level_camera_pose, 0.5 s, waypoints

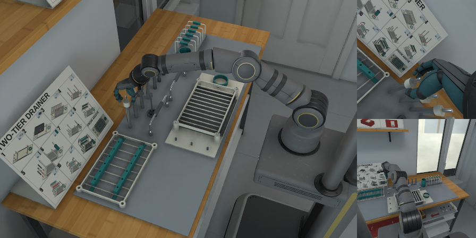R -196 978 984, 0 100 -1, -93 0 37, 36, tips 13 15 104, 20 63 105, 5 64 105. Base. Camera 1141, 0 74 67, 100 0 0
R451745496500600499407500537036t500500500i500500500m500500500 B500500500

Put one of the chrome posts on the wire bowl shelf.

R451748496500600499407500537031t500504500i500497500m500497500
